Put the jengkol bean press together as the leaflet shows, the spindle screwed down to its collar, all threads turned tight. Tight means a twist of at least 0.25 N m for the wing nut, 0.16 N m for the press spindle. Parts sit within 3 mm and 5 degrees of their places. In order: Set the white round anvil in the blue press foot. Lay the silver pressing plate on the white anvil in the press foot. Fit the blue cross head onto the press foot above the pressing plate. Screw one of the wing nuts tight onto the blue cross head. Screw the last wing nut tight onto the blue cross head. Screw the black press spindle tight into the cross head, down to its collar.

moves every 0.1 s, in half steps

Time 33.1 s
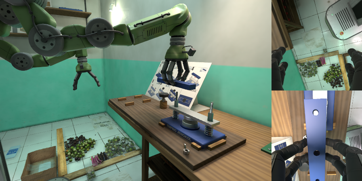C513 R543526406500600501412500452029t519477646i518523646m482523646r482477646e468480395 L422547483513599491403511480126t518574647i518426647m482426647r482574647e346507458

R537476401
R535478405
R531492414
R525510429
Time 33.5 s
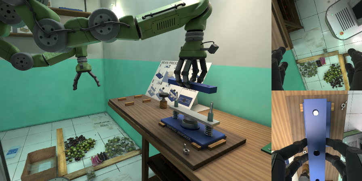C513 R551525386499600501412500452029t519477646i518523646m482523646r482477646e475475386 L423547483513599491403511480126t518574647i518426647m482426647r482574647e346507458

R513518457
R503516483
R496508501
hold
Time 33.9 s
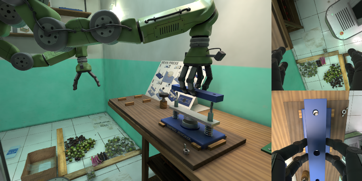C513 R553530382500600500412500452029t519477646i518523646m482523646r482477646e476477383 L423547483513599491403511480126t518574647i518426647m482426647r482574647e346507458

R494490503
hold
hold
hold
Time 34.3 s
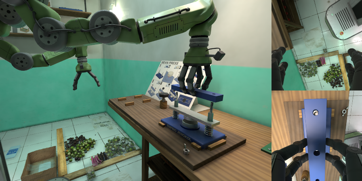C513 R553530382500600500412500452029t519477646i518523646m482523646r482477646e476477383 L422547483513599491403511480126t518574647i518426647m482426647r482574647e346507458

R494490501
R492488501
hold
hold
R496490501
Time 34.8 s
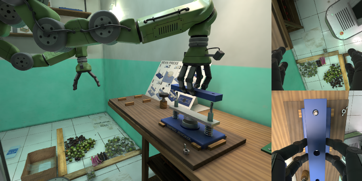C513 R553530382500600500412500452029t519477646i518523646m482523646r482477646e476478383 L422547483513599491403511480126t518574647i518426647m482426647r482574647e346507458

hold
R496494501
R496500501498500498500
R496506499
R494508499
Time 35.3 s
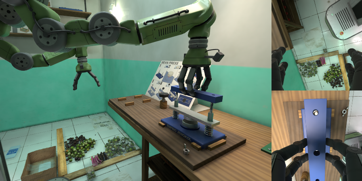C513 R553531382500600499412500452029t519477646i518523646m482523646r482477646e475479383 L422547483513599491403511480126t518574647i518426647m482426647r482574647e346507458

R494516501
R496530501
R496532501
R496522501
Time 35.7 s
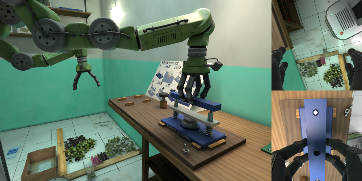C513 R553539382500600499412500452029t519477646i518523646m482523646r482477646e475483383 L422547483513599491403511480126t518574647i518426647m482426647r482574647e346507458

R496508501
hold
R496492499
hold
